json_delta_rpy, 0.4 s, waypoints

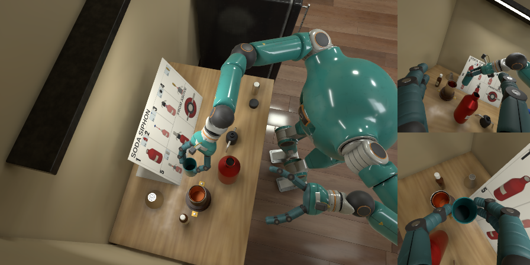R 648 161 1050, 53 32 -79, 62 -77 10, 42, tips 0 -30 145, 12 26 146, -12 32 147. L 422 329 1175, 96 -27 -7, -23 -90 38, 126, tips 0 75 145, 12 -74 147, -12 -74 147. Base. Camera 616 454 2028, -2 -38 -92, -99 15 -5

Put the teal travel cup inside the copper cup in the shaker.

{"right": {"position": {"x": -8.0, "y": 78.8, "z": 7.0}, "rotation": {"roll": 0.0, "pitch": -0.4, "yaw": 14.5}, "grip": 0.22, "thumb": {"thumb_x": 0.0, "thumb_y": 5.1, "thumb_z": -0.9}, "index": {"index_x": 0.0, "index_y": 0.0, "index_z": 0.1}, "middle": {"middle_x": 0.0, "middle_y": -7.1, "middle_z": -1.0}}, "left": {"position": {"x": -0.1, "y": 0.1, "z": 0.1}}}
